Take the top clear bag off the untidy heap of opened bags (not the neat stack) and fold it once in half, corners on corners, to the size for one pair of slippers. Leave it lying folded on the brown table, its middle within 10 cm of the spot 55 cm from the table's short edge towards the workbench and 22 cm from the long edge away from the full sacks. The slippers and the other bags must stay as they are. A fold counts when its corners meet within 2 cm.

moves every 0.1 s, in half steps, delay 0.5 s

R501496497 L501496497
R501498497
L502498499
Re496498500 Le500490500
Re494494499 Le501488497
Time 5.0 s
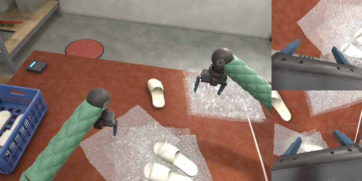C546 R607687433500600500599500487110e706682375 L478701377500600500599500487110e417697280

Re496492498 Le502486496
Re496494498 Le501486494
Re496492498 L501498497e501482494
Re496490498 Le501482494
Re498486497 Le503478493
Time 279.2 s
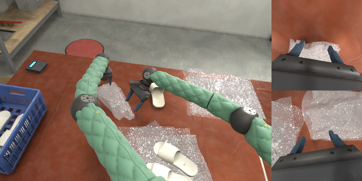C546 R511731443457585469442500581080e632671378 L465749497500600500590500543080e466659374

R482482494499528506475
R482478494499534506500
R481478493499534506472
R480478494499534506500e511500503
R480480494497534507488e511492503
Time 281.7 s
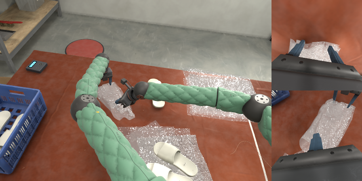C546 R491722439441576527541500591000e640655382 L465749497500600500590500543080e466659374

R478516483e463518490
R478516483
R483520484
R488526488
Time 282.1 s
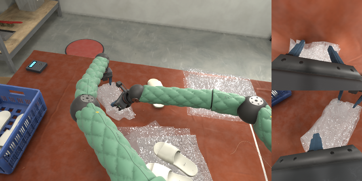C546 R484725436441576527541500591000e634657380 L465749497500600501590500543080e466659374

R492528491
R492526491500500500500
R493526493
R497526495
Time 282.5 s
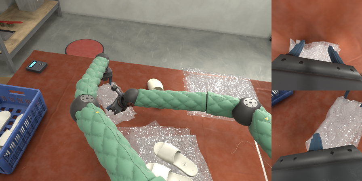C546 R479729432441576527541500591000e629658379 L465749497500600501590500543080e466659374

R501524497e482524490
R501522497
R501512497
hold
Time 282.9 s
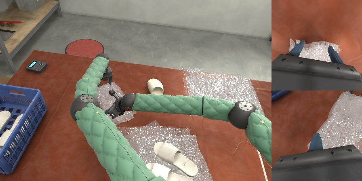C546 R476735430441576526541500591000e626663378 L465749497500600501590500543080e466659374

hold
hold
hold
R505472497500500500514
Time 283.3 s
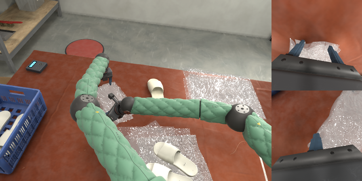C546 R475741430441576526541500591000e624666376 L465749497500600501590500543080e466659374

R507450496500500500510
R508440498
R511444498500502500532e505476504
R526454500499510498500e511470507
R543468502497518495540e523474507
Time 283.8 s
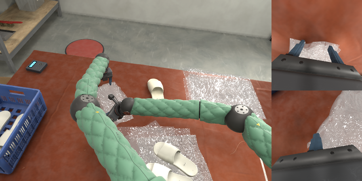C546 R475742429441576526541500591000e624666376 L465749497500600501590500543080e466659374

R554474504495522496526e524472509
R554474504495522496528e528474507
R553474503497522495500
R552476501497522495525
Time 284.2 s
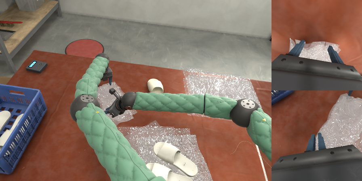C546 R478730430442577527543500590017e627659378 L465749497500600501590500543080e466659374

R551476504497522495500
R550476505497522495500e517480504
R529486498498514497500
R512494500
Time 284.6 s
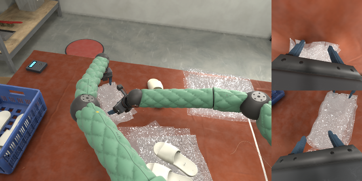C546 R489724431449579534557501582077e635650381 L465749497500600501590500543080e466659374

hold
hold
hold
R509502504493506497494 L498512497500496504500
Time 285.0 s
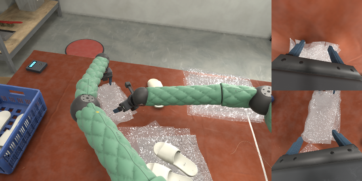C546 R499720432458582540569500572100e642644383 L465749497500600501590500543080e466659374

R517510508487514494489 L498512497500492504500
R520512509485518491500 L499512498499490503500
R520512509485518491495 L499512498499492503497
R520510509483518492500 L499512498500492504500
R520512509483518492494 L499512498500490504500
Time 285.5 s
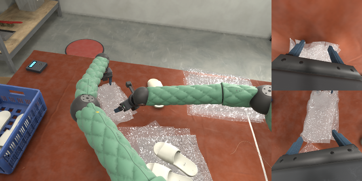C546 R500720432459582540570500571100e642643383 L465749497500600501590500543080e466659374

R520510509486516492500 L498512497499490503509
R520510509486516492495 L498512497499490503500
R520510509485518491500e470518493 L501512497500490504500
R520512509485518491494e465518493 L499512498500490504500e533516520
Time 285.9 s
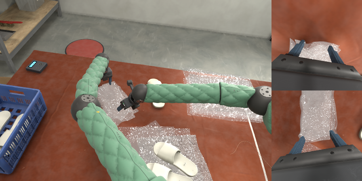C546 R504723434469588535578503562084e640644382 L465749497500600501588500547081e466659374

R520510509485518491500e467524492 L498512497499492503500
R520510509484518493495e465522493 L498512497499492503500
R519512507484518493500e469526491 L498510497500490504500
R520510509485518491495 L498510497500490504500
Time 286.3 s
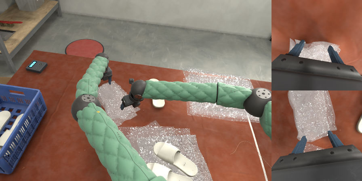C546 R508726437478594528586505551073e637647382 L465749498500600500585500552081e467659374

R519510507485516491500 L498510497499490503500
R518508506486516492500 L498510497498492504500
R513504502492510495500
L500510496500496504500
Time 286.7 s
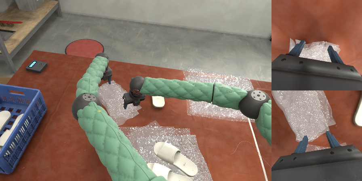C546 R512729439488598518592504538062e633648381 L465749498500600501582500557080e467658375

R502496499
R502498499500500500500 L498510497
R502498499
hold
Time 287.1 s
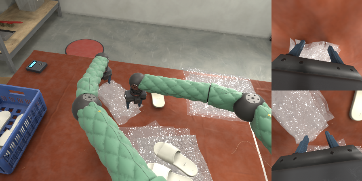C546 R515732441496600508597502525057e628652379 L465749498500600500579500561079e468658375

hold
hold
R499518498497496499500
R497540499497492499500
